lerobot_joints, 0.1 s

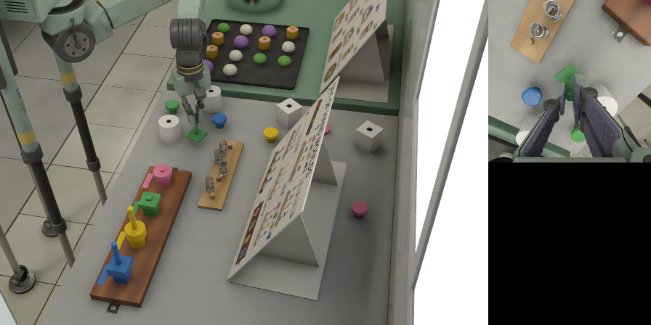R joints -48 101 77 125 74 94 -22, 589 -106 90, 0 0 -100, -84 -55 0, 9. Torso joints 606. Base. Camera 992 -1255 1081, -17 70 -69, 98 21 -2
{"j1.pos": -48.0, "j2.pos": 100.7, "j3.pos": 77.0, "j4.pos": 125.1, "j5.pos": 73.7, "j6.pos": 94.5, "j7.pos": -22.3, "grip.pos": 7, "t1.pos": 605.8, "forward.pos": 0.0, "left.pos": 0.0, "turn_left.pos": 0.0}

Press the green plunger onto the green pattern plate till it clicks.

{"j1.pos": -43.0, "j2.pos": 104.5, "j3.pos": 73.9, "j4.pos": 121.7, "j5.pos": 69.1, "j6.pos": 95.7, "j7.pos": -28.1, "grip.pos": 0, "t1.pos": 605.8, "forward.pos": 0.0, "left.pos": 0.0, "turn_left.pos": 0.0}
